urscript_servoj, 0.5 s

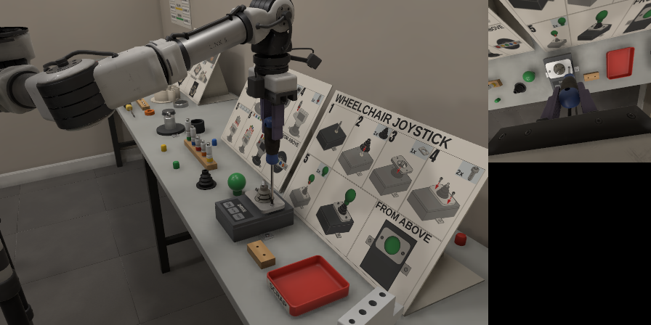R joints 86 95 -78 88 95 -103 -168, 654 -366 235, 0 0 -100, -15 -99 0, 31. Torso joints 655. Base. Camera 172 -988 541, 50 75 -43, 82 -57 -4
servoj([1.4923, 1.6656, -1.3529, 1.5351, 1.6630, -1.7927, -2.9304])
rq_move(183)
set_torso([0.655])
set_base([0.000, 0.000, 0.0000])

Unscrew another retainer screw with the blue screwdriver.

servoj([1.5004, 1.6990, -1.3788, 1.5375, 1.6990, -1.7673, -2.0653])
rq_move(203)
set_torso([0.656])
